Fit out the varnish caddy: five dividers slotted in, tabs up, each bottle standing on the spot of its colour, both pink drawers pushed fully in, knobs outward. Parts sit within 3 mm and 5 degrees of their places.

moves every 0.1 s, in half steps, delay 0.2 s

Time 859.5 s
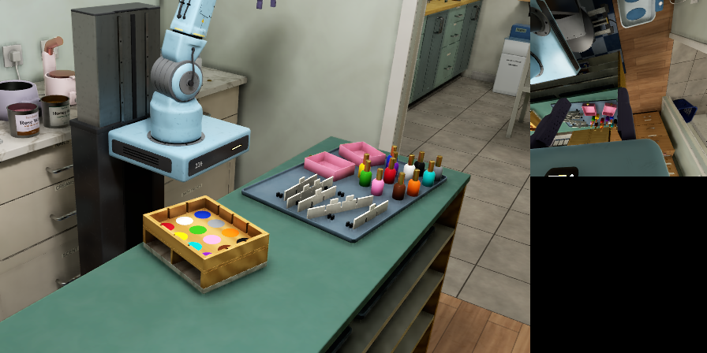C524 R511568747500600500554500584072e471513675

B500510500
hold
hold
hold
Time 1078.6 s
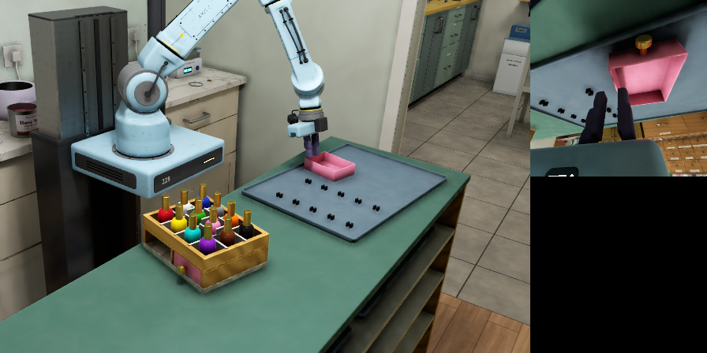C524 R545648619518597482571500570017e492532641

R497518499
R499508498
hold
hold
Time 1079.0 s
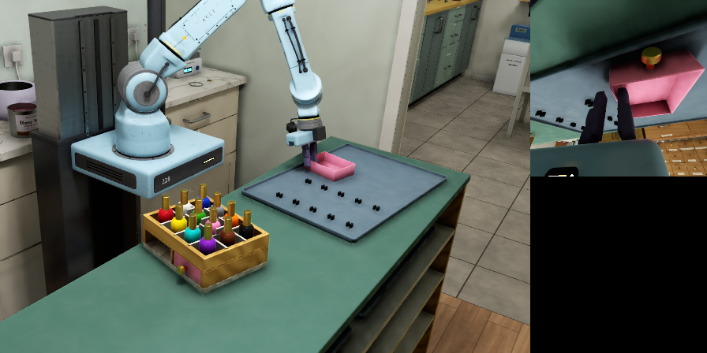C524 R544654619518597482572500570017e495535641

R500500500500500500483
hold
hold
hold
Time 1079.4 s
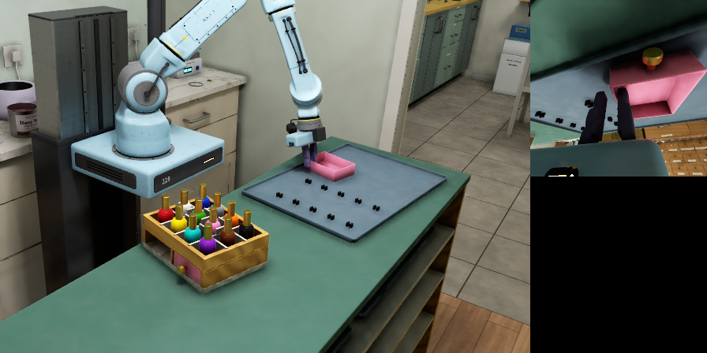C524 R544654618518597482572500570015e495535641

hold
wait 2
R500490500
R500474500
R494450491
